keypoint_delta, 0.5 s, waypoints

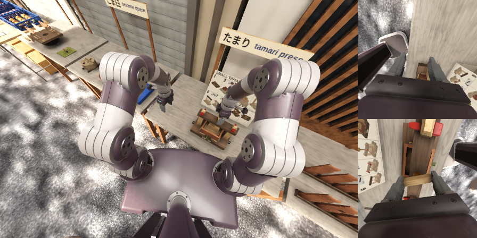R 250 635 359, 0 100 0, -22 0 -98, 70. L -76 613 427, 0 100 0, 55 0 84, 58. Base. Camera 872, 0 88 48, 100 0 0

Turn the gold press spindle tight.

R499502502558501431444500567 L500500500
